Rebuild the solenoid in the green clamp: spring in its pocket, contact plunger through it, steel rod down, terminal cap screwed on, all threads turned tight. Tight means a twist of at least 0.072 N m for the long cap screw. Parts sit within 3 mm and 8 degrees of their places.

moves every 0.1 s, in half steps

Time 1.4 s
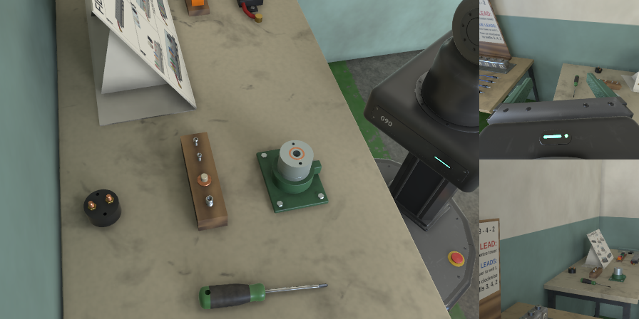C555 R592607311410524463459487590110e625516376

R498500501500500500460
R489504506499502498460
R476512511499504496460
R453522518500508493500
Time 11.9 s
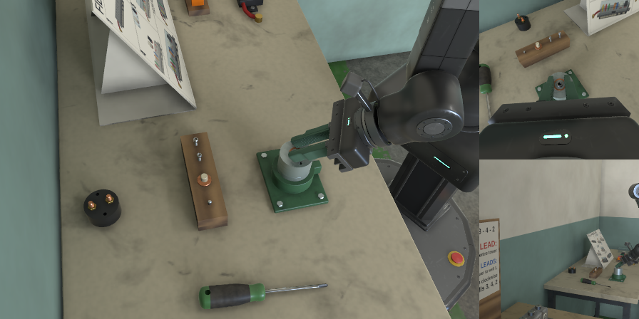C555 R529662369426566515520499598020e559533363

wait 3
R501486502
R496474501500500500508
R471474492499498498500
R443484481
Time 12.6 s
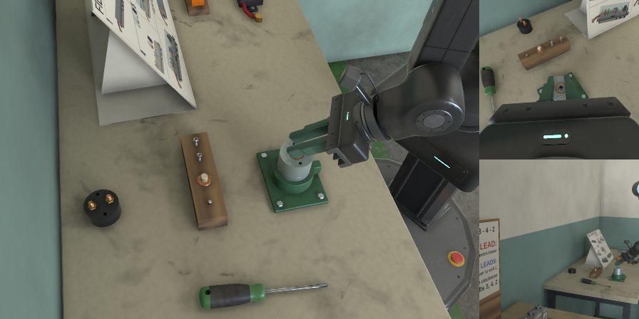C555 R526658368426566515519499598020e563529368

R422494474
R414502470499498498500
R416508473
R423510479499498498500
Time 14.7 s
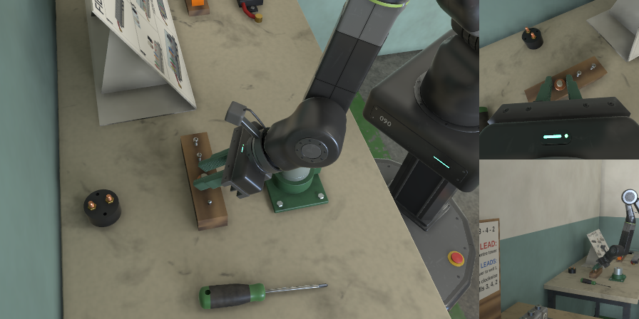C555 R490671360428568513517500599028e542542371

hold
R503498500500500500472
hold
hold
hold
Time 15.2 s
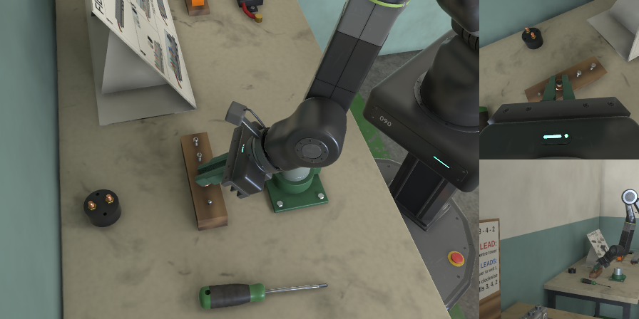C555 R490671360428568513517500599011e542542371

hold
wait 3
R501486502
R501472502
R503464500
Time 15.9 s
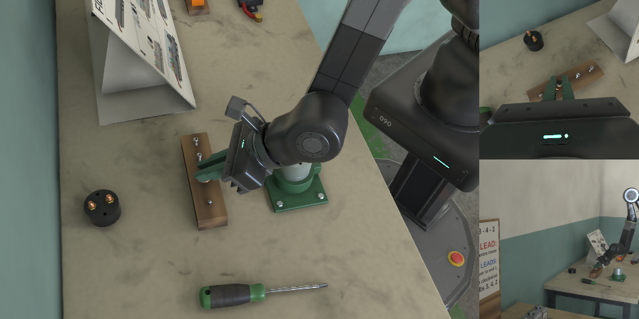C555 R490667361428568512517500599010e544540372

R503460500
R503460500
R506458501
R516454505
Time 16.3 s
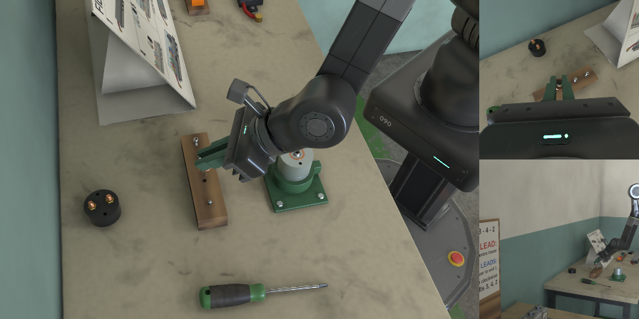C555 R491659361428568512517500599010e552533374

R532452508500502500500
R555458513
R576468517
R589476520
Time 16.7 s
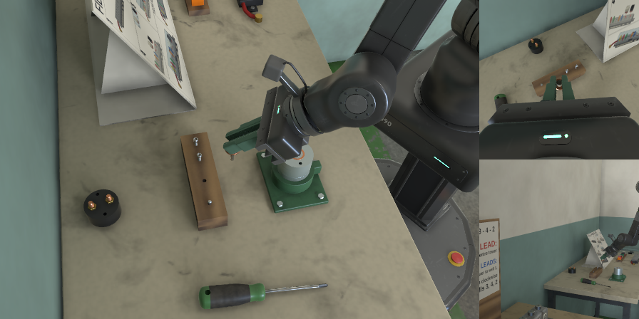C555 R502651363428568513518500598010e564525377

R594484521500502500500
R590488522
R583490519502502499500
R569494518
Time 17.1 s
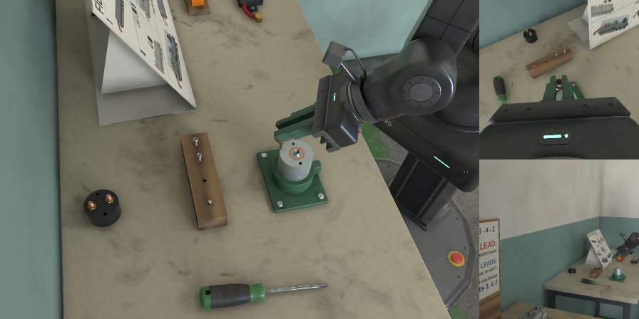C555 R523648367428568514519500598010e576520378

R553500513500502500500
R530508507
R514512502
R506510501
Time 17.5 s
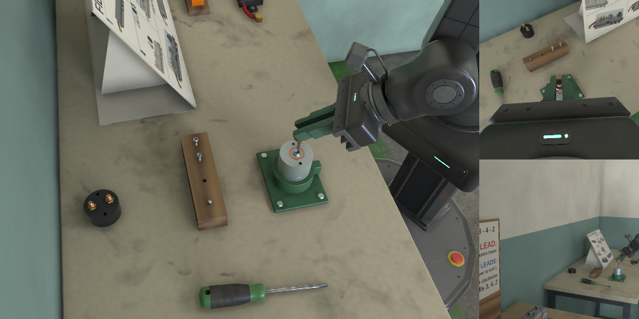C555 R529650369428568515520500598010e577520376

hold
hold
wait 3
R498500501
hold
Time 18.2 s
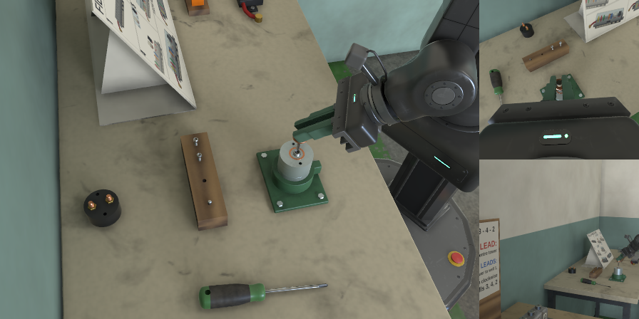C555 R529650369428568514520500598010e576521376

hold
hold
R501502502
R501506502
R503512500
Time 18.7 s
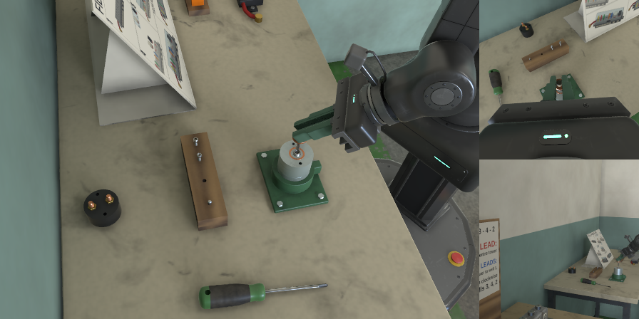C555 R529650369428568514520500598010e575521375

R502518499
R500522500
R500524500
R501524502
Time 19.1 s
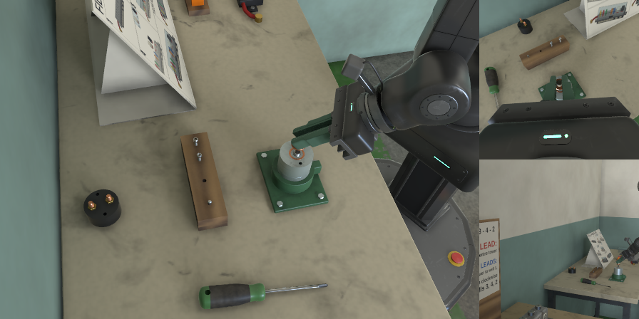C555 R529655369428568515520500598010e569525371

R501522502
R501516502
R500508500
hold
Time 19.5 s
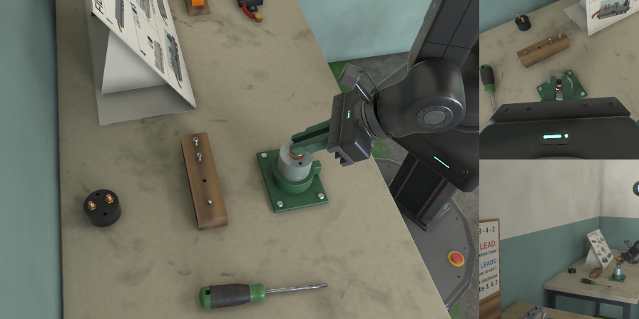C555 R529659369428568515520500598010e564529368

hold
R501500502500500500510
hold
hold
hold
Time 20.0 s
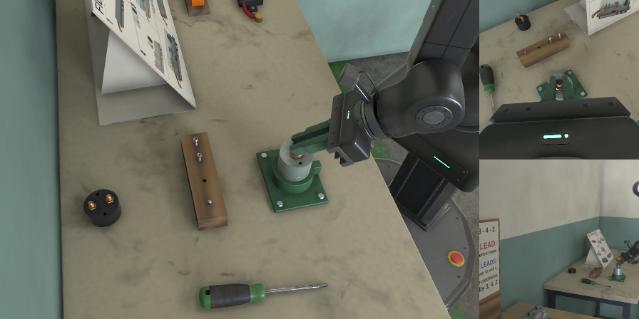C555 R529659369429568515520500598020e563529368

hold
hold
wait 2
R502484499
R495470496500500500540
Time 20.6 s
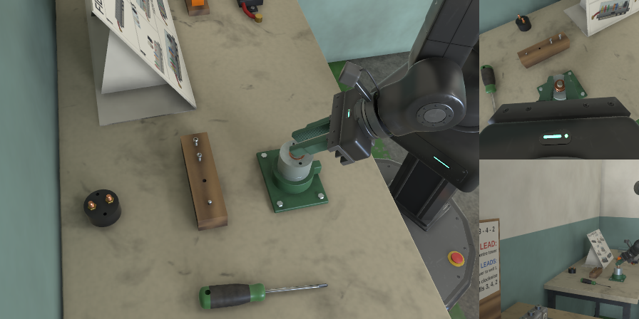C555 R529657369429568515520500598020e565528369

R464474490501500502540
R431488480501500502540
R408502470500500503540
R402510467501500504534
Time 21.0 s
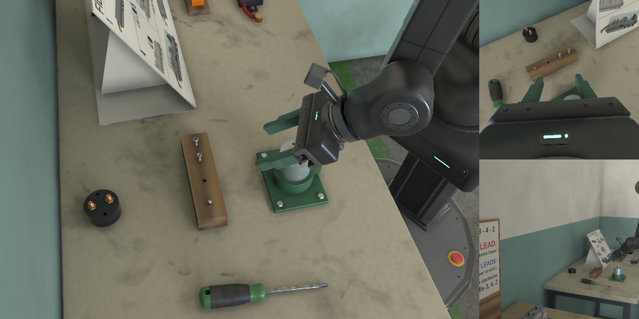C555 R516655365428568515520499598064e565526372

R399514467501500504500
R399512467
R399514467500500503500
R400514468499500506500
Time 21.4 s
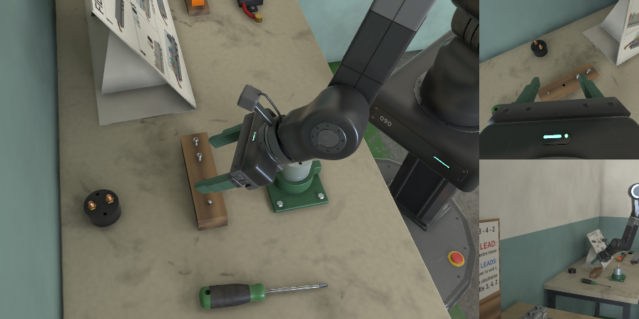C555 R490659357426566516520499598080e554533370

R400514468
R400512468501498504500
R404514468
R412516471500500503500
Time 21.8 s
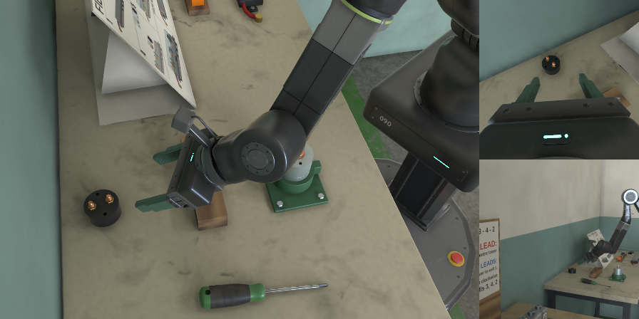C555 R470662351425564515519499598080e544542367

R427518478498500504500
R443520486
R462518494500500503500
R479514499
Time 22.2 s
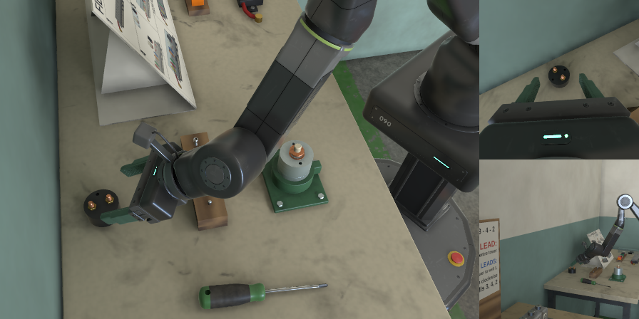C555 R457666348424563515520500598080e537550365

R492508499
hold
hold
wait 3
R503496500
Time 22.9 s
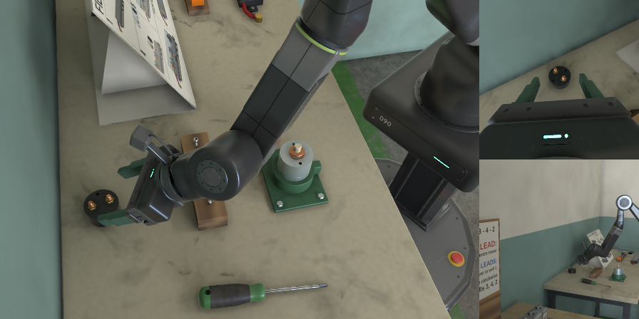C555 R456668347423563515520500598080e536552365

R504496499
hold
R503498500
hold
R501500502
R492510503
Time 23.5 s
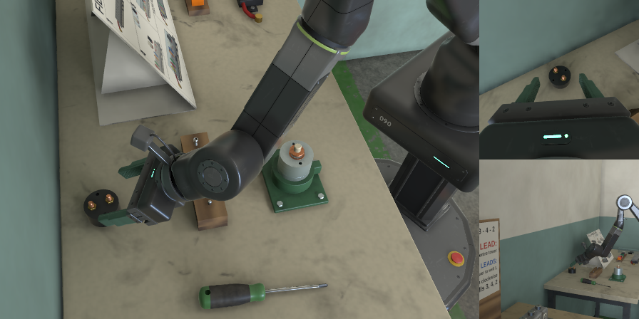C555 R456667347423563515520500598080e536551365

R485524504
R481532505
R479534506
R481530505
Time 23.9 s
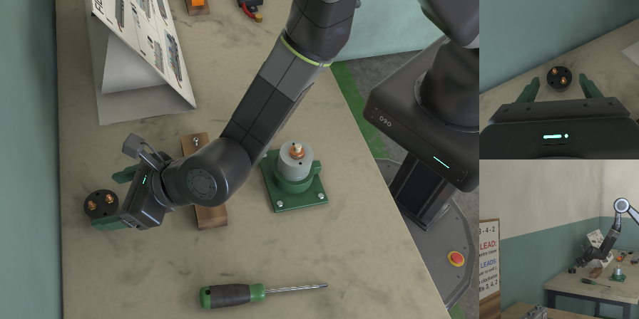C555 R452674348424563515520500598080e531557365

R484526502
R487520503
R491516505
R495510504
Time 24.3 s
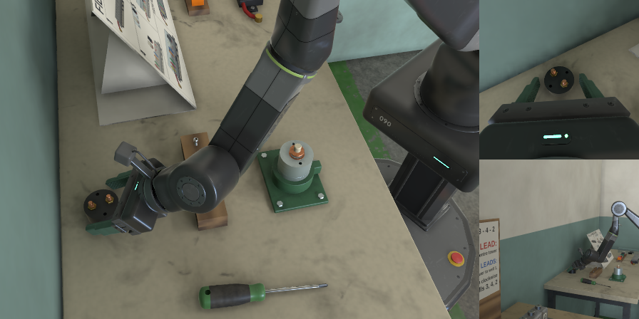C555 R448679349424563515520500598080e527562365

hold
hold
R503496500500500500466
hold
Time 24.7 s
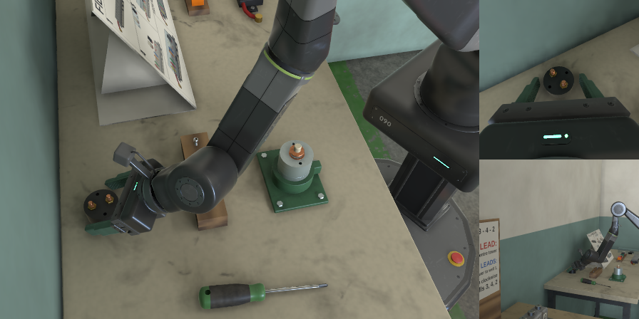C555 R448680349424563515520500598080e527563365

R502498499
hold
hold
hold
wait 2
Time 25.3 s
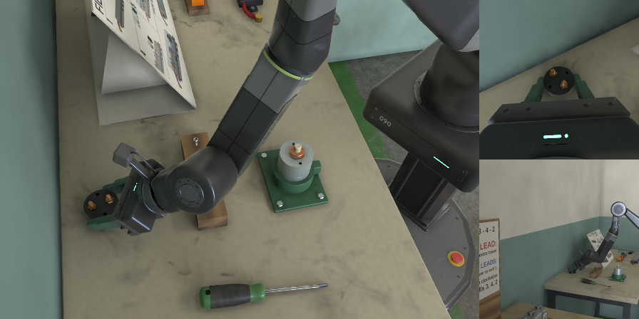C555 R448680349424563515520500598058e527563365

R503486500
R503472500
R504458502
R507452502501504502500
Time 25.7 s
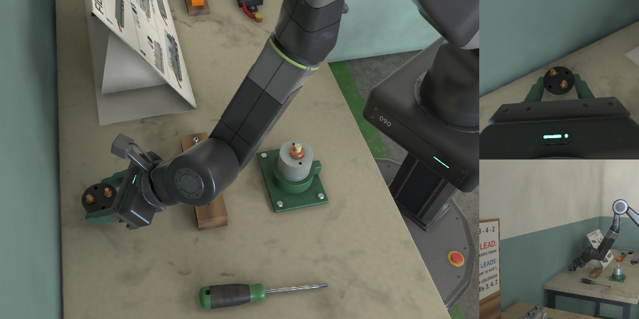C555 R448673349424563516520500598058e529559366

R514446505
R523444507500504500500
R541444511500506500500
R562450515500506500500
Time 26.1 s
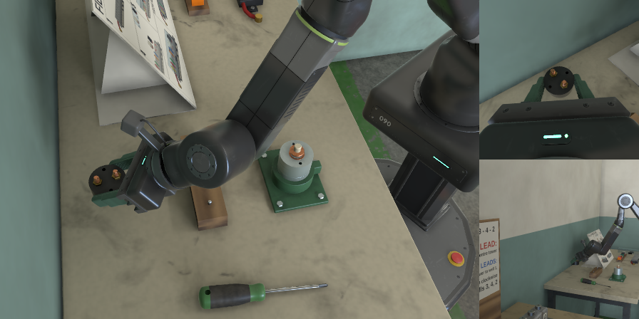C555 R455662351424562518524500597058e537549367

R581466521500506500500
R595478525500508500500
R601484526500508500500
R602486528500508500500
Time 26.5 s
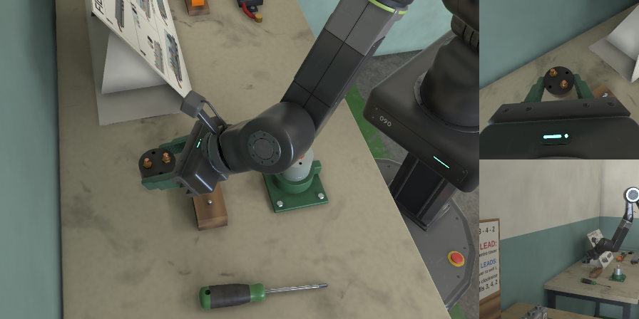C555 R476657356425562522529500596058e548539368

R602488528502508499500
R601486526502508499500
R602486525500508500500
R604486526500510500500
